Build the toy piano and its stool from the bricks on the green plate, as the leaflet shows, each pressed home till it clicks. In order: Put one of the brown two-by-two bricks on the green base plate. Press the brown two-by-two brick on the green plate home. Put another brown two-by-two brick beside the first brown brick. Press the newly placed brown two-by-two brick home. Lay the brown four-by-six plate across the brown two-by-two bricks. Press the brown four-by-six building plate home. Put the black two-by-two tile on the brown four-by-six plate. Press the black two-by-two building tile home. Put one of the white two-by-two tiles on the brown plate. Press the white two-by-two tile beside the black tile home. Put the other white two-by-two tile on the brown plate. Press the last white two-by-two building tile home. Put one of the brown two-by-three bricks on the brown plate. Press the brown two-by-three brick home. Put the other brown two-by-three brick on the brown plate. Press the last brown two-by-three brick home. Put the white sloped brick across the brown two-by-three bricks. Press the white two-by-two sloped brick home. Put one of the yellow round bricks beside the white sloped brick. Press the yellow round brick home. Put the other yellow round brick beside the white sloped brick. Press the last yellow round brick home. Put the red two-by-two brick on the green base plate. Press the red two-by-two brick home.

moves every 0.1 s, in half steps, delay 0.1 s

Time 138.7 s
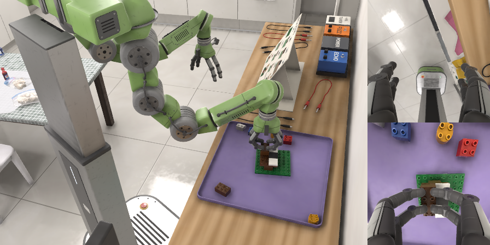C539 R555748514500600500598500481007t518487630i518511630m482510630r482490629e481706505 L504736633500600500568500427126t518574647i518426647m482426647r482574647e437689599

R498524499
R498530499i500502501m500503502r500497502
R498532499i500503502m500504503r500497503
R496534499t500499503r500497504
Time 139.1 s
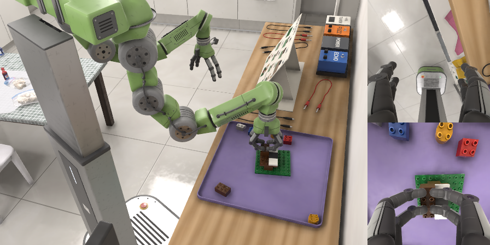C539 R555749514501600501598499481005t518489628i518510629m482509628r482490628e481707505 L503736633500600500568500427126t518574647i518426647m482426647r482574647e437689599

R496534499i500504503m500505504r500496504
Rt500498504i500504504m500505504r500496505
R496536499t500498505m500506505r500495506
Ri500505504
Rt500497506i500505505m500507506r500494507
Ri500506505m500507506
Rt500496506m500508506r500493507
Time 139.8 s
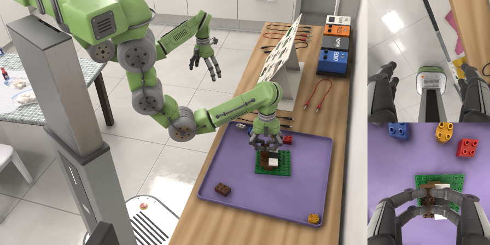C539 R555749514502600501598498482005t518490629i518511629m482510629r482490628e481707505 L503736633500600500568500427126t518574647i518426647m482426647r482574647e437689599

R498534499t500496506i500506505m500508506r500492507
R501522498t500495507m500509507r500492508
R500504496t500492506i500510505m500512506r500488507
R488486487499492504500t500484506i500516504m500518505r500481506
R472470472499480502500t500478502i500518500m500520500r500474502
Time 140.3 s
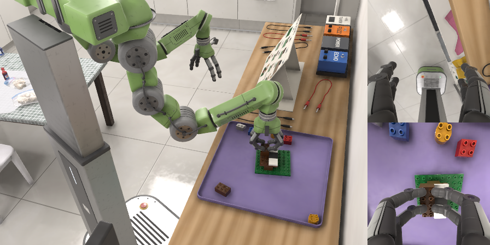C539 R555748514501600501598499482010t518488632i518514633m482515633r482488632e482706505 L504736633500600500568500427126t518574647i518426647m482426647r482574647e437689599

R443474448500462500500t500477501i500511497m500510497r500475499
R414490428501444498500t500493497i500504496m500502496r500494496
R403504419498436499500t500503497i500499498r500505496
R401510417498434499500t500508496r500509497e408492494 Le502500501
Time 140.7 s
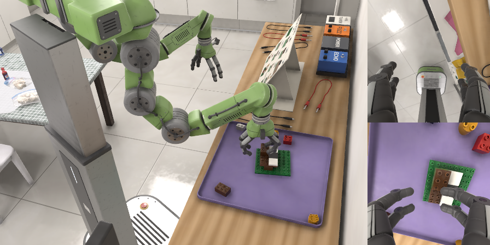C539 R545745504500600501600500509049t518464634i518529632m482530632r482462633e471706503 L504736633500600500568500427126t518574647i518426647m482426647r482574647e437690599

R405514418497434501500i500499500e412486505 Le504502501
R407514419497434501500
R412514423497438501500
R421516433499446502500r500501500
